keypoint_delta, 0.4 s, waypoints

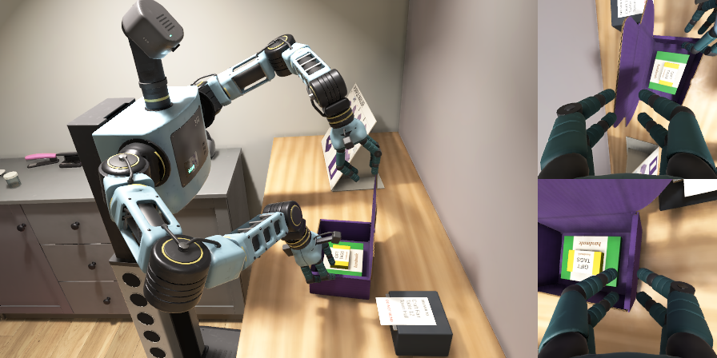R 74 705 736, 41 90 17, -12 24 -96, 24, tips 19 -20 131, 19 20 131, -19 20 131, -19 -20 131. L 187 489 844, 36 93 -9, -92 37 9, 30, tips 19 22 131, 19 -24 131, -19 -23 131, -19 23 132. Base. Camera 1643, -5 51 86, 100 9 0

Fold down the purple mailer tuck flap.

R506531499501498505500500497t500502500i500498500m500498501r500502500 L528531486505499506493503496t500497500i500506500m500505500r500496500
